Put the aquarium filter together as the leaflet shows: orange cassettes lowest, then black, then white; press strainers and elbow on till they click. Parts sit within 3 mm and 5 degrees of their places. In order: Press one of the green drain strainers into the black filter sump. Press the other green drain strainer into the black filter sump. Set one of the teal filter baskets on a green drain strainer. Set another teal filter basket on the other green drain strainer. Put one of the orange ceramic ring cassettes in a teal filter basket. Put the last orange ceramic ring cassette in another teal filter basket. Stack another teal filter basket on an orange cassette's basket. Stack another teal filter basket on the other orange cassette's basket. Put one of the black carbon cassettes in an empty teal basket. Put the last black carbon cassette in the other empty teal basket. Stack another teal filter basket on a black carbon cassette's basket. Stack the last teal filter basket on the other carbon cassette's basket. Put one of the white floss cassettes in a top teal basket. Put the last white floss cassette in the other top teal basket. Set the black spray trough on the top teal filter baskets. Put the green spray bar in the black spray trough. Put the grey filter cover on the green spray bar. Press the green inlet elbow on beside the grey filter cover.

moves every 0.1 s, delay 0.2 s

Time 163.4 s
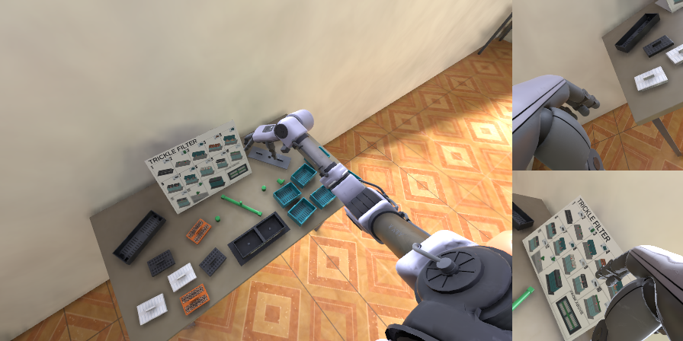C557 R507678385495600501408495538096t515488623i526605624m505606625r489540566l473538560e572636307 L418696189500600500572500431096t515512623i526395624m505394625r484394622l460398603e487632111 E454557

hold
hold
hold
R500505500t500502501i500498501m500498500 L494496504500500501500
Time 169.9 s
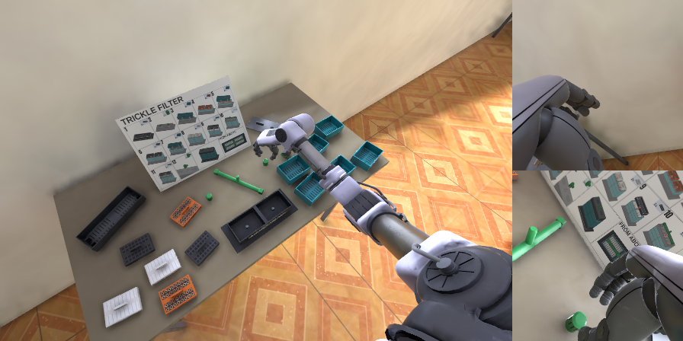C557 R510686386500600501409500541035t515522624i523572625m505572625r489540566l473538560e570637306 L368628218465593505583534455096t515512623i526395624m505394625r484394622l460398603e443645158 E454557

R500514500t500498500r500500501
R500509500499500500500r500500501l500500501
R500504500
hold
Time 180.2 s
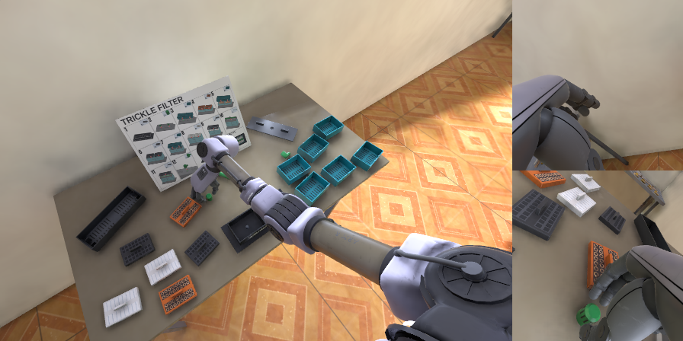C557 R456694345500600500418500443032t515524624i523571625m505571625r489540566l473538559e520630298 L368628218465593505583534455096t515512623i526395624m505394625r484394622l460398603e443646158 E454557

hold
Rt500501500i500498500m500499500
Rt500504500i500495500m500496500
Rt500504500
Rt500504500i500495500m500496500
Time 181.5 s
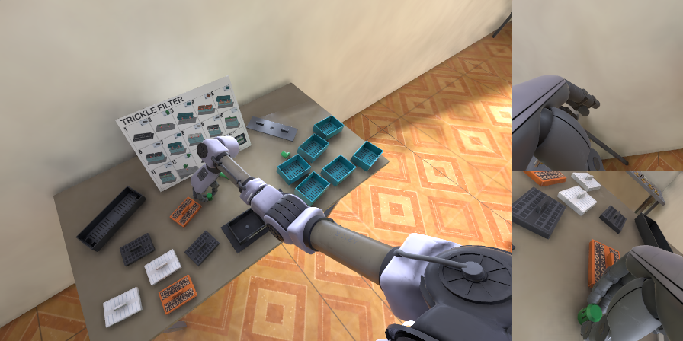C557 R456694345500600500418500443018t515528624i522562625m505560625r489540566l473538559e520630298 L368628218465593505583534455096t515512623i526395624m505394625r484394622l460398603e443645158 E454557

Rt502523493i499490497m500492495r500500497l500500497
Rt501519494i499492497m500493496
R500499500t502520493i499489496m500491495r500500497l500500498
R500493500t502523491i499487495m500489494r500500497l500500498
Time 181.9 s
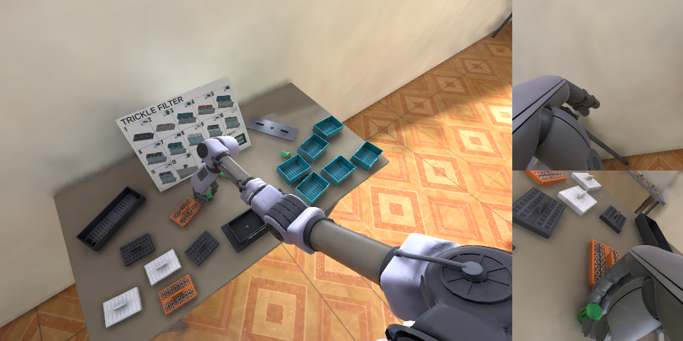C557 R456694345500600500418500443014t515531624i522562625m505559625r489540565l473538558e520630298 L368628218465593505583534455096t515512623i526395624m505394625r484394622l460398603e443646158 E454557

R501485499i499487496l500500498
R505475496r500500497l500500498
R512468491t503522492l500501498
R524470481t503525490i499485495m500487494r500501497l500501498
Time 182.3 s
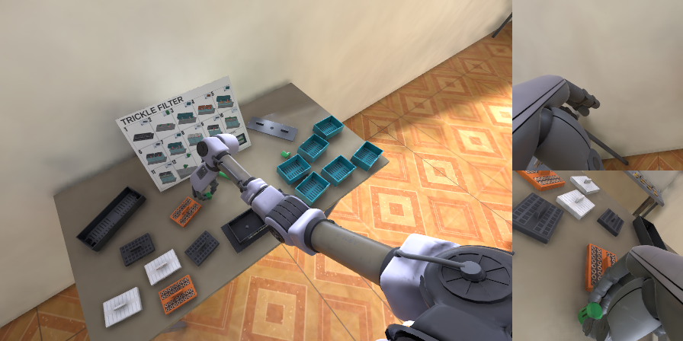C557 R456690345500600500418500443013t515532624i522562625m505559625r489540561l473538555e520631298 L368628218465593505583534455096t515512623i526395624m505394625r484394622l460398603e443645158 E454557

R536478472499499500500t504529488i499484494m500485493l500501498
R543487466t504532486i499482493m500484492r500501498l500501498
R545494465m500484491r500501499
R545498465r500501499l500501499
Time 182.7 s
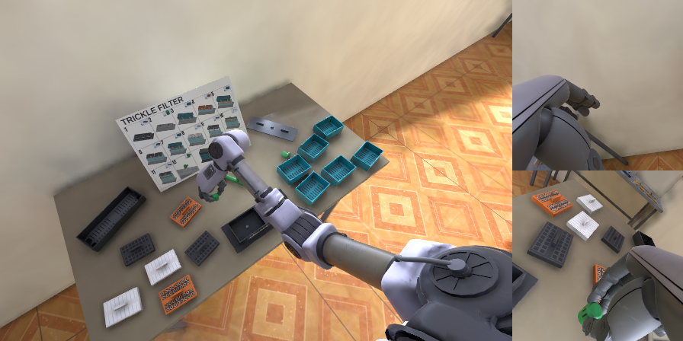C557 R467679337500600501418500442013t515532624i522561625m505559625r488541557l473539552e531641291 L368628218465593505583534455096t515512623i526395624m505394625r484394622l460398603e443645158 E454557

R543502466r500501499
R539508469
R532513475499499500500
R520519485
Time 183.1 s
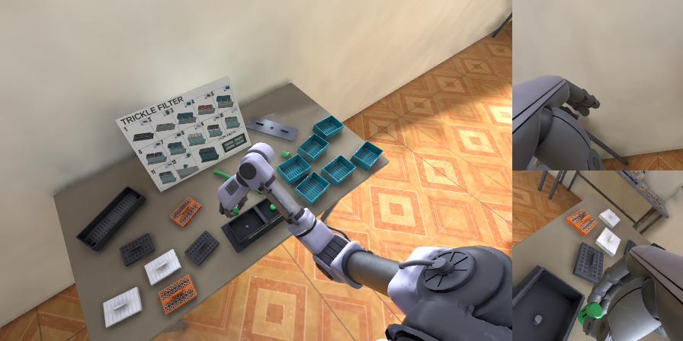C557 R485678322500600501418500442013t514532624i522561625m505559625r488543556l472540551e551651281 L368628218465593505583534455096t515512623i526395624m505394625r484394622l460398603e443645158 E454557

R508522494t504525490i499486494m500487493r500501500
R501520499t503522492i499487495m500489494
R500514500
hold
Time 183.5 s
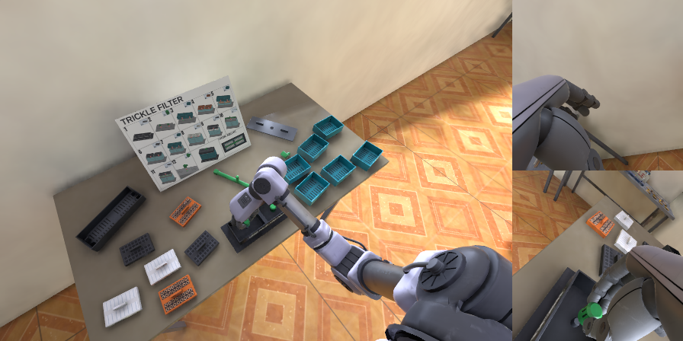C557 R492686317499600500419500441013t515532624i522561625m505559625r488543556l472540551e562653275 L368628218465593505583534455096t515512623i526395624m505394625r484394622l460398603e443645158 E454557

R500502500
hold
hold
hold
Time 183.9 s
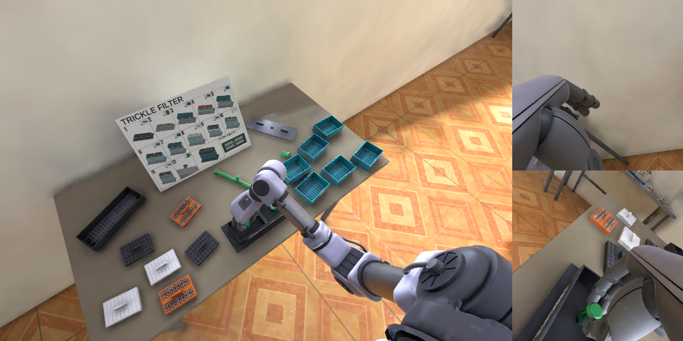C557 R493689317500600500419500441013t515532624i522561625m505559625r488544556l472540551e562654274 L368628218465593505583534455096t515512623i526395624m505394625r484394622l460398603e443645158 E454557

R500502500499500500500
R500504500498501501500
R500505501498501501500
R501505501
R500505500
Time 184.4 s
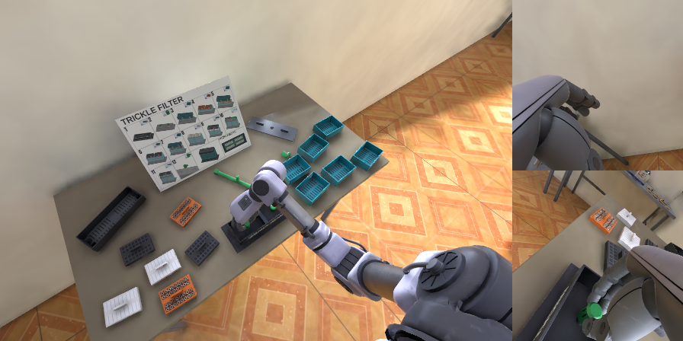C557 R492689317499600499419499441013t515532624i522561625m505559625r488544556l472540551e562654274 L368628218465593505583534455096t515512623i526395624m505394625r484394622l460398603e443646158 E454557

R500505499
R500504499
R500504500
R500505500
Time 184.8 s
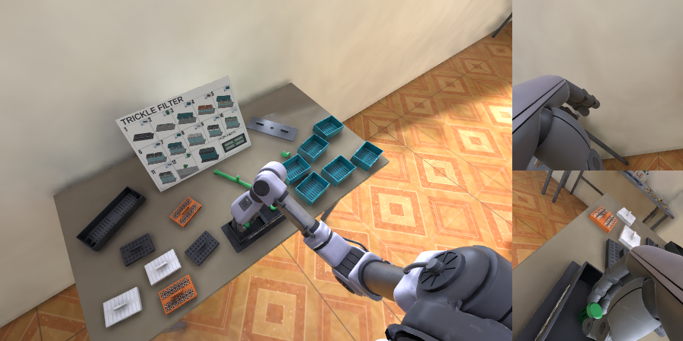C557 R492692317499600498419498442013t515532624i522561625m505559625r488544556l472540551e562654274 L368628218465593505583534455096t515512623i526395624m505394625r484394622l460398603e443646158 E454557

R501506499
R502506498t504524491i499486495m500488494
R502508498t504529488i499484494m500486493
R503510497t505532486i499482493m500485492
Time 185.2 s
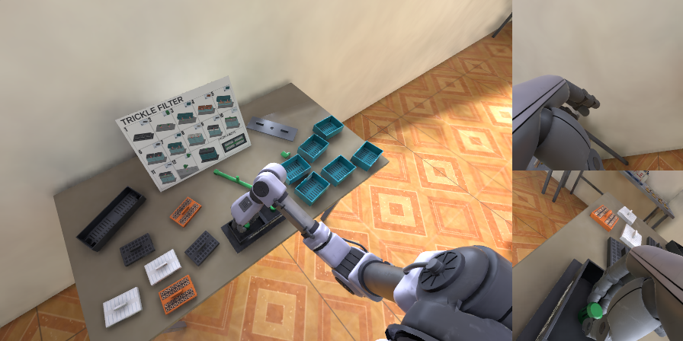C557 R492693317499600498418498442013t515532624i522561625m505558624r488544556l472540551e562654274 L368628218465593505583534455096t515512623i526395624m505394625r484394622l460398603e443645158 E454557

R504512496
R500500499t504533485i499483494
hold
hold
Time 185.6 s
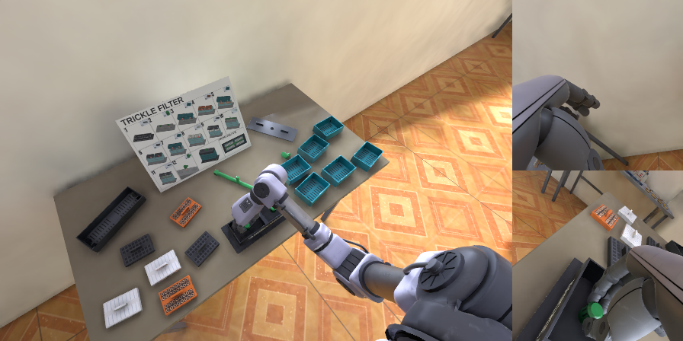C557 R493694317498600498419497442013t515532624i522561625m505558624r488544556l472540551e563654273 L368628218465593505583534455096t515512623i526395624m505394625r484394622l460398603e443646158 E454557

hold
hold
hold
R501500499t502519493i499490497m500491496
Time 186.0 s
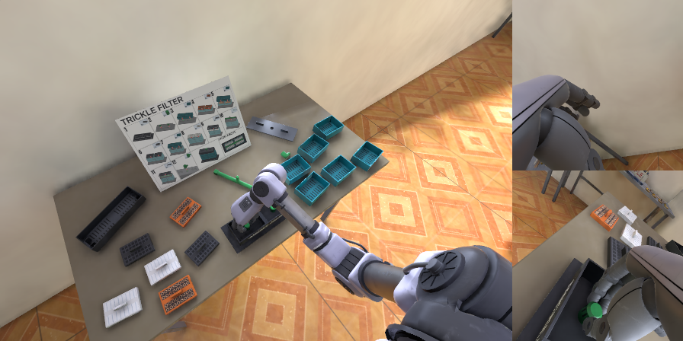C557 R492693317499600498418498442013t515532624i522561625m505559624r488544556l472540551e562654274 L368628218465593505583534455096t515512623i526395624m505394625r484394622l460398603e443646158 E454557

R501499499t500502500i500499500m500499500
Rt500499500i500501500m500501500
hold
Rt500500499m500501499
Ri500501500
R500498500t500496500i500504500m500504500
